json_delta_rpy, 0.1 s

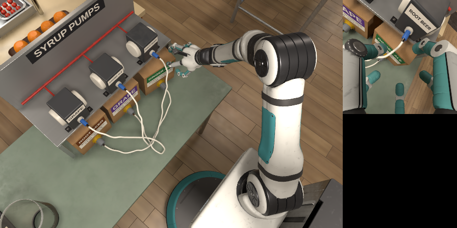R 611 -286 350, 68 3 -73, -19 -96 -21, 79, tips 0 -48 146, 45 -15 147, 28 38 146, -28 38 146, -45 -15 146. Base. Camera 245 256 1321, 21 -31 -93, -77 -64 4

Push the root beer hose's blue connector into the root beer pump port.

{"arm": {"position": {"x": -7.6, "y": -0.3, "z": 2.3}, "grip": 0.51}}
